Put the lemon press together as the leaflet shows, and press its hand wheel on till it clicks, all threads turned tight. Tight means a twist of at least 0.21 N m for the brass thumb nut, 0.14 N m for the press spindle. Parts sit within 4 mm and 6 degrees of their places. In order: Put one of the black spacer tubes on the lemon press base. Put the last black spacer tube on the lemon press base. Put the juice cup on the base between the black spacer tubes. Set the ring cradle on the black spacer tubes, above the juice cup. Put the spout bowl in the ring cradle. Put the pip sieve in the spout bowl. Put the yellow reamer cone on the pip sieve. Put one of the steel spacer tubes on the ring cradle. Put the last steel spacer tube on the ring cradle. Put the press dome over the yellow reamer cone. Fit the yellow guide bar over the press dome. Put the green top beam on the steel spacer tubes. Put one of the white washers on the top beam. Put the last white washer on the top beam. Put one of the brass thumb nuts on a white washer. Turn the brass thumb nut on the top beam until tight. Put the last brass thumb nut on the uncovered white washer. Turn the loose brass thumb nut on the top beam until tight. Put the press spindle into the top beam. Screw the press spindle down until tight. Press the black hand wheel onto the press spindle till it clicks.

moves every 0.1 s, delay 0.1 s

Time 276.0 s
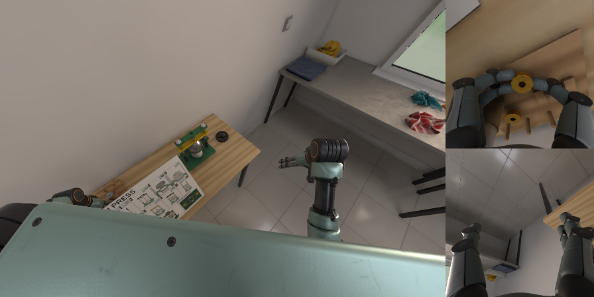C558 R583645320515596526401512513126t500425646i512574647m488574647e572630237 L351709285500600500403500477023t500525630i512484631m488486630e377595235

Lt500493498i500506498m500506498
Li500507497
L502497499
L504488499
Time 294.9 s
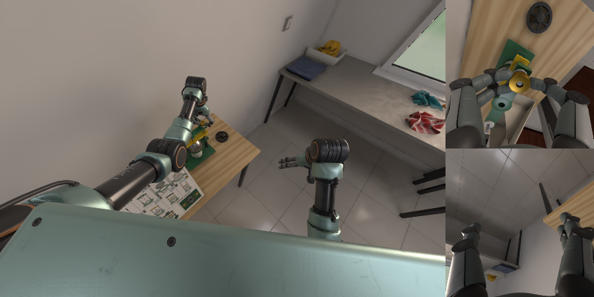C558 R583645320515596526401512513126t500425646i512574647m488574647e572630236 L474653384500600500590500456022t500522629i512482631m488483630e459599305

L500499499500551500500
L500499499500552500500
L500499499500553500500
L500499499500551500500
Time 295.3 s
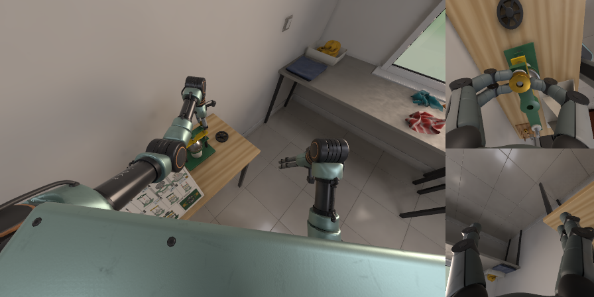C558 R583645320515596526401512513126t500425646i512574647m488574647e572630236 L474653384500600500532500405022t500522629i512482631m488483630e459599305

L500499499501551500500
L500499498501551500500
L500499498500551500500
L500499498500553500500i500507497m500504499
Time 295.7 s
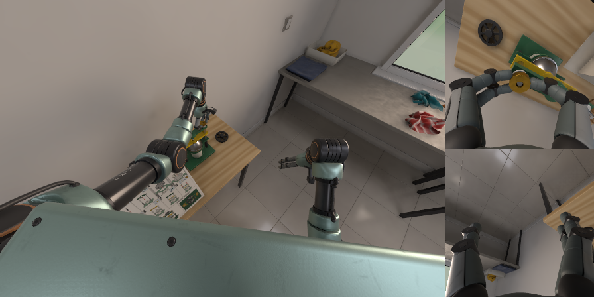C558 R583645320515596526401512513126t500425646i512574647m488574647e572630236 L474653384500600501456501410022t500522629i512482631m488483630e459600305

L500499498500553500500i500508496m500504498
L500499498500552500500
L500499498500551500500
L500499498500552500500
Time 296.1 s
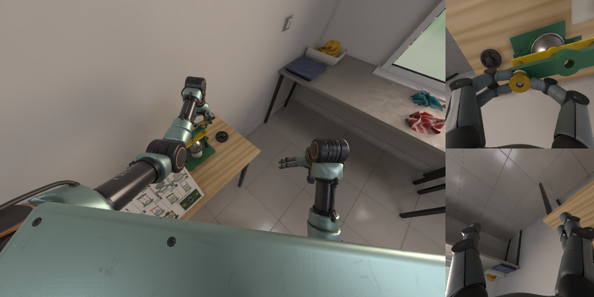C558 R583645320515596526401512513126t500425646i512574647m488574647e572629236 L474653383501600500405501468022t500522629i512482631m488483630e459600305

L500499498500553500500
L500499498501551500500
L499499499501552500500
L499499499500552500500
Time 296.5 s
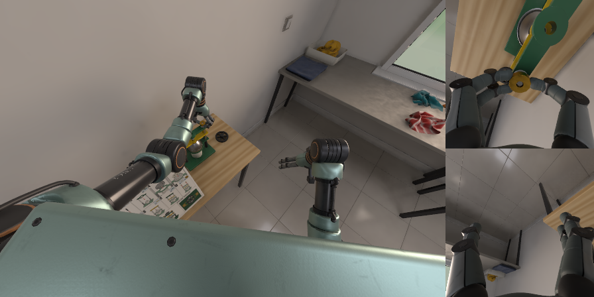C558 R583645320514596526401512513126t500425646i512574647m488574647e572629236 L474653383501600500410501544022t500522629i512482631m488483630e459600305

L499499499500551500500
L499499499501552500500
L499499499501549500500
L499499499500530500500
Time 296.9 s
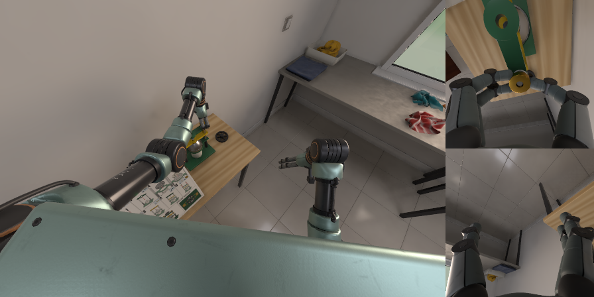C558 R583645320514596526401512513126t500425646i512574647m488574647e572630236 L474653384501600500468500595022t500522629i512482631m488483630e458600305

L499499499500511500500t500494498i500507497m500503499
Lt500495498i500506497
hold
L499499499500501500500t500496499i500505498m500502499
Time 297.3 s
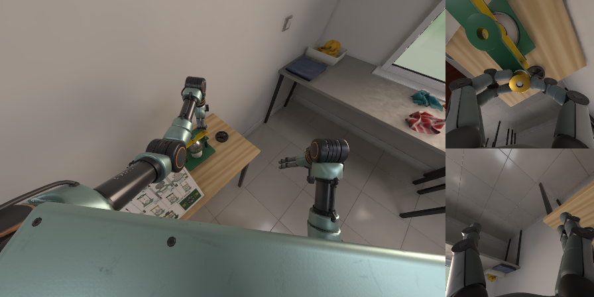C558 R583645320514596526401512513126t500425646i512574647m488574647e572630236 L474653384500600500495500600022t500522629i512482631m488483630e459600305

L499499499500504500500t500499500i500502500m500501500
L499499499500506500500t500501500i500499500m500499500
L500499499500498500500t500502500i500498500m500498500
L500499498500486500500t500503500i500497500m500497500
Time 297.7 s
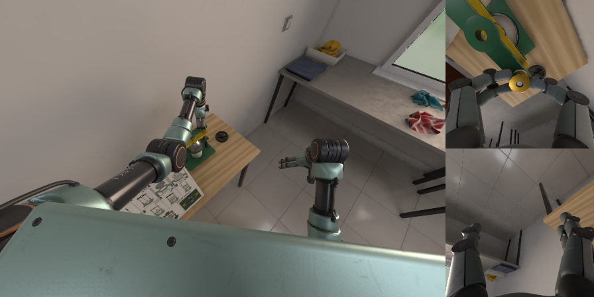C558 R583645320514596526401511513126t500425646i512574647m488574647e572630236 L474653384500600500500500600024t500523629i512481631m488482630e459599305

L499499498500468500500t500504500i500496500m500496500
L499499498500454500500t500505500i500495500m500494500
L499499499500448500500t500502500
L500499499500447500500t500499500
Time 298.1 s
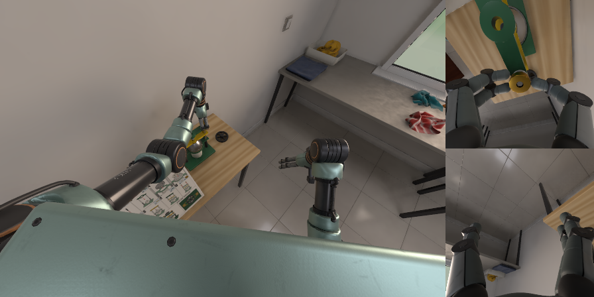C558 R583645320514596526401512513126t500425646i512574647m488574647e572629236 L474653383500600500456500590032t500527629i512477631m488478630e459600305

L500498499500445500500t500499500
L500498499500445500500t500499500
L499499499500446500500
L499499498500446500500
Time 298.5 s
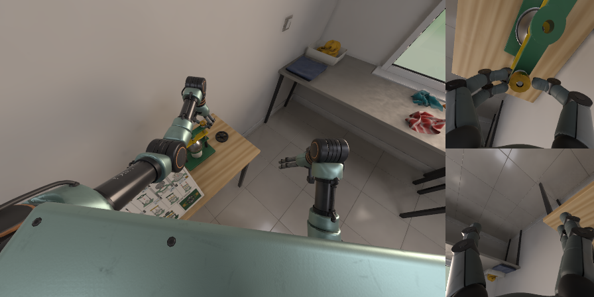C558 R583645320514596526401512513126t500425646i512574647m488574647e572630236 L474653384500600500404500529035t500527629i512475631m488475630e459599305

L499499498500447500500
L500499498500446500500
L500499499500445500500
L500499499500446500500
